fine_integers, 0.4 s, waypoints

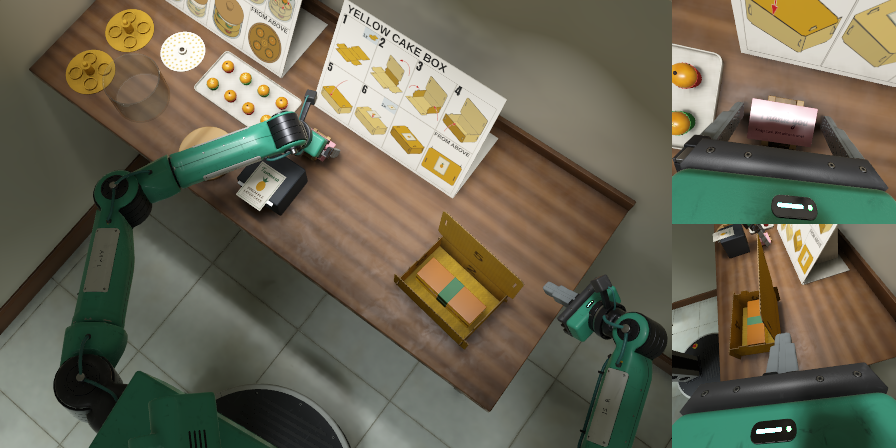R 666 -420 219, 22 74 -64, 96 -29 0, 0. L 801 204 22, 40 -4 -92, -12 -99 -1, 108. Base. Camera 201 -279 1670, 25 19 -95, 49 -87 -5
66640,-42030,21852,-19734,-14680,-9264,0,80057,20395,2237,30515,-1810,6396,10785,0,0,0

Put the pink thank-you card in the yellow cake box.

66644,-42042,21888,-19780,-14662,-9161,12,80030,20387,2419,30386,-1954,6508,8485,-18,-39,-4
